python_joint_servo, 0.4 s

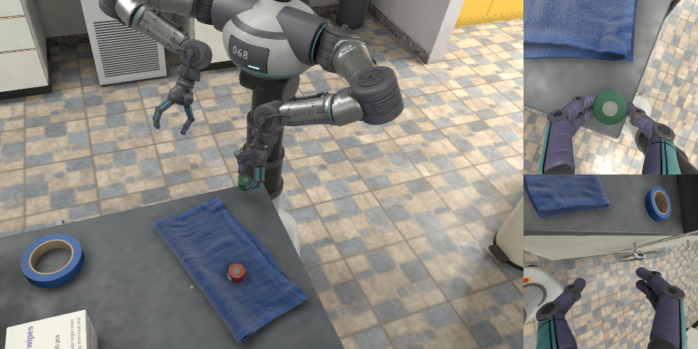R joints 110 26 70 127 -117 -78 142, 336 -57 132, 58 -1 -82, 66 -58 47, 52, tips 0 -32 96, 8 31 97, -8 32 97. L joints 109 46 51 130 -118 -54 162, 306 133 48, 32 -12 -94, -36 -93 0, 27, tips 0 19 96, 8 -20 96, -8 -19 96. Torso joints 390. Camera 912 513 792, -61 -34 -71, -54 84 6
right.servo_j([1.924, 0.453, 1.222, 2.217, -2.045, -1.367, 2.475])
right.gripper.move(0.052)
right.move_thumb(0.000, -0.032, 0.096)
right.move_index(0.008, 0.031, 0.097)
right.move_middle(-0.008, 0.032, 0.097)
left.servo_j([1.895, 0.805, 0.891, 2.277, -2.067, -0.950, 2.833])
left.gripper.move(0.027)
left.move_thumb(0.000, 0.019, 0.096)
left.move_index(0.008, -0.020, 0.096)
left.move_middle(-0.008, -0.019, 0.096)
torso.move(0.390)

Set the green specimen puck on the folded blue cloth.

right.servo_j([1.924, 0.453, 1.222, 2.217, -2.044, -1.367, 2.474])
right.move_index(0.008, 0.032, 0.097)
left.servo_j([1.931, 0.734, 0.924, 1.911, -1.733, -0.862, 2.438])
left.gripper.move(0.012)
left.move_thumb(0.000, 0.003, 0.090)
left.move_index(0.008, -0.006, 0.092)
left.move_middle(-0.008, -0.007, 0.092)
